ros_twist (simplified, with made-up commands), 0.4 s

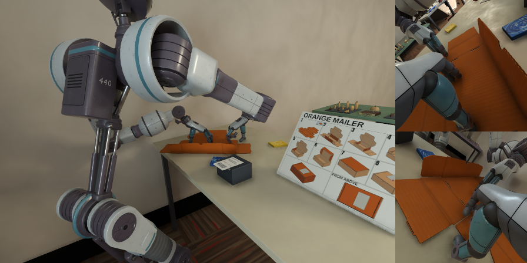R 748 -140 9, -10 9 -99, -74 66 13, 34, tips 23 21 138, 23 96 141, 8 54 93. L 614 51 20, 2 -1 -100, -47 88 -2, 112, tips 21 10 153, 29 -122 155, 6 -122 153. Base. Camera -433 -581 481, 81 50 -29, 50 -86 -9

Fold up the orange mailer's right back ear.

right_twist: {linear: {x: 0.001, y: 0.002, z: -0.002}, angular: {x: 0.00, y: 0.00, z: 0.00}}
right_gripper: {position: 0.035}
right_thumb: {thumb_x: 0.003, thumb_y: 0.001, thumb_z: 0.002}
right_index: {index_x: 0.000, index_y: 0.000, index_z: 0.000}
right_middle: {middle_x: 0.000, middle_y: 0.000, middle_z: 0.000}
left_twist: {linear: {x: 0.000, y: 0.001, z: -0.007}, angular: {x: 0.00, y: 0.00, z: 0.00}}
left_gripper: {position: 0.109}
left_thumb: {thumb_x: 0.002, thumb_y: 0.008, thumb_z: -0.002}
left_index: {index_x: 0.000, index_y: -0.006, index_z: -0.001}
left_middle: {middle_x: -0.001, middle_y: -0.004, middle_z: 0.000}
cmd_vel: {linear: {x: 0.000, y: 0.000}, angular: {z: 0.000}}
